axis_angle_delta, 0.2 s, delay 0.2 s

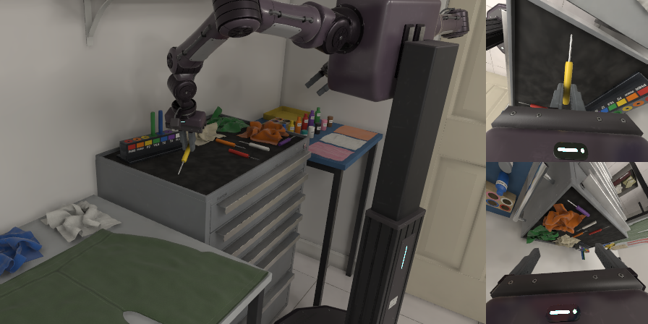R 404 -188 1158, 35 66 -67, -88 47 0, 110. L 372 425 1056, 17 -25 -95, 83 55 0, 13. Base. Camera -652 1168 1545, 67 -64 -39, -67 -74 7

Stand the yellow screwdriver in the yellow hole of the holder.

right position: 0.0 0.0 0.0; rotation: 0.99 0.16 -0.01 0.1
left position: 4.0 0.1 1.9; rotation: -0.35 -0.33 0.87 17.7; gripper: 0.0
base: 0.0 0.0 0.0
